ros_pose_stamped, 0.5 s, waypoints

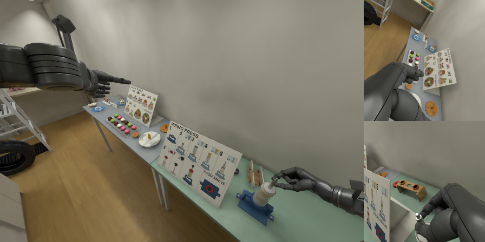R 357 -323 237, 11 76 -64, 99 -15 0, 1, tips 15 34 124, 16 56 126, 7 45 62, -10 42 56, -22 42 51. L 493 301 543, 83 -37 -43, -29 -93 23, 96, tips 15 12 123, 21 -106 124, 4 -106 125, -13 -107 122, -28 -104 102. Base. Head 6 36. Camera 77 9 694, 81 9 -58, 11 -99 0
right_pose: {position: {x: 0.3566, y: -0.3229, z: 0.2367}, orientation: {x: -0.685, y: -0.592, z: -0.321, w: 0.277}}
right_gripper: {position: 0.0013}
right_thumb: {thumb_x: 0.0153, thumb_y: 0.0340, thumb_z: 0.1242}
right_index: {index_x: 0.0161, index_y: 0.0556, index_z: 0.1256}
right_middle: {middle_x: 0.0067, middle_y: 0.0450, middle_z: 0.0624}
right_ring: {ring_x: -0.0098, ring_y: 0.0425, ring_z: 0.0560}
right_little: {little_x: -0.0221, little_y: 0.0415, little_z: 0.0506}
left_pose: {position: {x: 0.4929, y: 0.3007, z: 0.5434}, orientation: {x: 0.842, y: -0.067, z: 0.505, w: 0.177}}
left_gripper: {position: 0.0960}
left_thumb: {thumb_x: 0.0150, thumb_y: 0.0120, thumb_z: 0.1231}
left_index: {index_x: 0.0211, index_y: -0.1056, index_z: 0.1242}
left_middle: {middle_x: 0.0039, middle_y: -0.1062, middle_z: 0.1253}
left_ring: {ring_x: -0.0126, ring_y: -0.1069, ring_z: 0.1215}
left_little: {little_x: -0.0281, little_y: -0.1044, little_z: 0.1022}
base: {forward: 0.0000, left: 0.0000, turn_left: 0.000}
head: {pan: 0.112, tilt: 0.624}

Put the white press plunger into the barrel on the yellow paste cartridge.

right_pose: {position: {x: 0.3562, y: -0.3224, z: 0.2248}, orientation: {x: -0.685, y: -0.591, z: -0.322, w: 0.277}}
right_gripper: {position: 0.0004}
right_thumb: {thumb_x: 0.0178, thumb_y: 0.0481, thumb_z: 0.1199}
right_index: {index_x: 0.0188, index_y: 0.0413, index_z: 0.1203}
right_middle: {middle_x: 0.0066, middle_y: 0.0450, middle_z: 0.0622}
right_ring: {ring_x: -0.0100, ring_y: 0.0419, ring_z: 0.0567}
right_little: {little_x: -0.0217, little_y: 0.0416, little_z: 0.0505}
left_pose: {position: {x: 0.4925, y: 0.3009, z: 0.5435}, orientation: {x: 0.842, y: -0.067, z: 0.505, w: 0.177}}
